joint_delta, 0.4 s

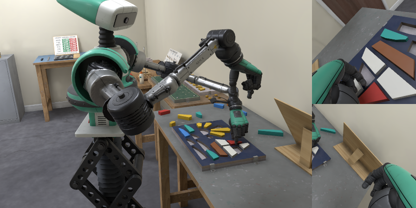R joints 72 69 -46 109 86 -80 8, 477 -262 1219, 1 0 -100, 87 49 1, 27, tips 15 18 125, 15 76 126, 7 44 74, -10 40 66, -21 39 60. L joints 66 29 -79 56 110 -61 -76, 545 110 890, 0 -1 -100, -3 100 -1, 26, tips 15 -17 124, 15 -73 126, 6 -44 73, -10 -41 65, -21 -39 59. Torso joints 363. Base. Camera 233 -1201 1522, -4 95 -32, 100 2 -5

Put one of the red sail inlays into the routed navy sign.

R500500500500500500500501t500500500m500500500r500500500l500500500 L508509503518497494516496t500498500i499502500m500500500r500500501l500500500 B500500500
